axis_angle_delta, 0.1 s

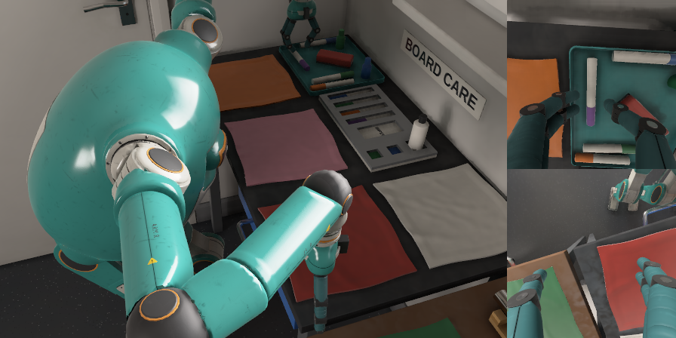R 370 -300 870, -1 0 -100, -13 99 0, 126, tips 0 -75 146, 12 74 147, -12 74 147. L 343 586 860, -1 -1 -100, 93 37 -1, 34, tips 0 26 145, 12 -25 146, -12 -25 147. Base. Camera 306 -811 1622, -6 73 -68, 100 7 -1

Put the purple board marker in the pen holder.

right position: 0.0 0.0 0.0
left position: 0.0 -0.1 -0.7; rotation: 0.65 -0.13 -0.75 0.1; gripper: 3.4; thumb: 0.0 0.0 0.0; index: 0.0 0.0 0.0; middle: 0.0 0.0 -0.1
base: 0.0 0.0 0.0
